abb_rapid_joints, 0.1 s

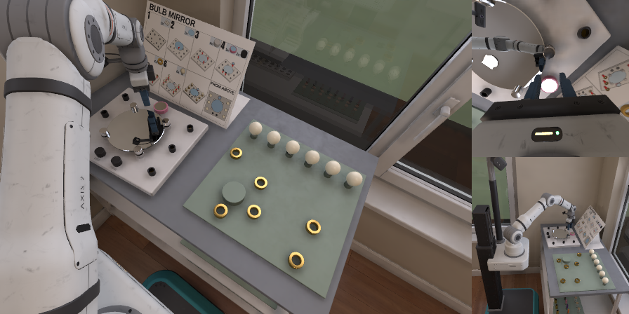R joints -42 57 66 0 56 80, 575 458 87, 1 1 -100, 63 78 1, 37. Torso joints 480. Base. Camera 205 -106 671, 50 26 -82, 56 -82 8
MoveAbsJ [-41.6,57.4,66.3,0.3,55.6,80.2], vmax, fine, tool0;
g_MoveTo 37.0;
Set_torso [480.0];
Set_base [0.0,0.0,0.0];

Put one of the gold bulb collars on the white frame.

MoveAbsJ [-37.9,53.3,74.9,-0.1,51.5,77.2], vmax, fine, tool0;
g_MoveTo 56.0;
